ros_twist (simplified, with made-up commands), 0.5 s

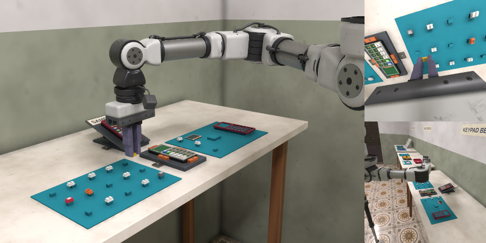R 702 170 67, 1 0 -100, 1 100 0, 12. Base. Camera 75 740 386, 61 -74 -29, -77 -64 -1

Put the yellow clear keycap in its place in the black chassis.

twist: {linear: {x: 0.011, y: -0.225, z: -0.005}, angular: {x: -0.01, y: 0.01, z: 0.02}}
gripper: {position: 0.010}
cmd_vel: {linear: {x: 0.000, y: 0.000}, angular: {z: 0.000}}
